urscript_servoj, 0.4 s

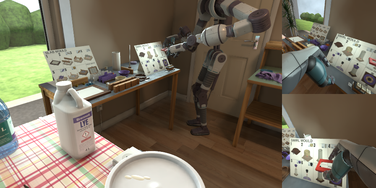R joints 16 23 -52 138 -22 -96 105, 454 16 980, 42 45 -79, 74 -67 0, 28, tips 22 24 153, 22 91 155, 9 54 84. L joints -34 75 8 129 45 -19 70, 440 309 953, 10 -64 -76, -99 -15 -1, 25, tips 22 -26 153, 22 -89 155, 9 -54 93. Torso joints 566. Base. Camera 709 1972 1304, 0 -92 -40, -100 0 1
servoj([0.2867, 0.4001, -0.9132, 2.4033, -0.3913, -1.6839, 1.8382]) # right
rq_move(194) # right
set_thumb([0.022, 0.024, 0.153]) # right
set_index([0.022, 0.091, 0.155]) # right
set_middle([0.009, 0.054, 0.084]) # right
servoj([-0.5944, 1.3110, 0.1378, 2.2448, 0.7902, -0.3377, 1.2178]) # left
rq_move(201) # left
set_thumb([0.022, -0.026, 0.153]) # left
set_index([0.022, -0.089, 0.155]) # left
set_middle([0.009, -0.054, 0.093]) # left
set_torso([0.566])
set_base([0.000, 0.000, 0.0000])

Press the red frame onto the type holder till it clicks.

servoj([0.1164, 0.5301, -0.9936, 2.3918, -0.5375, -1.4974, 1.9928]) # right
rq_move(226) # right
set_thumb([0.022, 0.027, 0.153]) # right
set_index([0.022, 0.087, 0.154]) # right
servoj([-0.5954, 1.3108, 0.1421, 2.2463, 0.7898, -0.3382, 1.2182]) # left
set_base([0.000, 0.000, -0.0001])
